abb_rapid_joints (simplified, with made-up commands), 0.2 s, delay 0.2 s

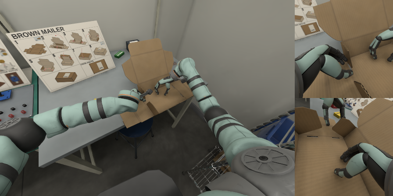R joints 43 42 0 75 118 -120 3, 531 -306 819, -30 15 -94, 56 82 -5, 30, tips 13 18 104, 18 61 105, 3 61 105. L joints 81 16 -73 91 50 -81 146, 509 -173 851, 5 -61 -79, -98 -18 8, 27, tips 13 -20 105, 17 -59 105, 4 -59 105. Torso joints 183. Base. Head -22 40. Camera 172 -32 1296, 57 -29 -77, -37 -93 8
T_ROB_R: MoveAbsJ [42.7,41.8,0.0,75.1,118.3,-119.9,3.3], v10, fine, tool0;
T_ROB_R: g_MoveTo 30.5;
T_ROB_R: Set_thumb [12.9,17.8,104.3];
T_ROB_R: Set_index [17.7,60.6,105.4];
T_ROB_R: Set_middle [3.3,61.2,105.0];
T_ROB_L: MoveAbsJ [81.4,15.6,-72.6,91.1,50.0,-80.7,145.9], v10, fine, tool0;
T_ROB_L: g_MoveTo 26.8;
T_ROB_L: Set_thumb [12.6,-19.8,104.5];
T_ROB_L: Set_index [17.5,-59.4,105.1];
T_ROB_L: Set_middle [3.6,-59.0,105.2];
Set_torso [183.4];
Set_base [0.0,0.0,0.0];
Set_head [-22.0,39.9];

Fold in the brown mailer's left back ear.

T_ROB_R: MoveAbsJ [43.0,41.3,-0.5,74.1,117.5,-119.9,3.0], v20, fine, tool0;
T_ROB_R: g_MoveTo 41.0;
T_ROB_R: Set_thumb [13.0,17.9,104.3];
T_ROB_R: Set_index [17.2,60.7,105.0];
T_ROB_R: Set_middle [0.1,81.7,109.0];
T_ROB_L: MoveAbsJ [91.2,0.3,-76.0,64.1,54.8,-75.8,136.1], v600, fine, tool0;
T_ROB_L: g_MoveTo 26.0;
T_ROB_L: Set_thumb [12.5,-19.3,104.6];
T_ROB_L: Set_index [17.6,-57.7,104.8];
T_ROB_L: Set_middle [3.6,-58.4,105.3];
Set_torso [182.3];
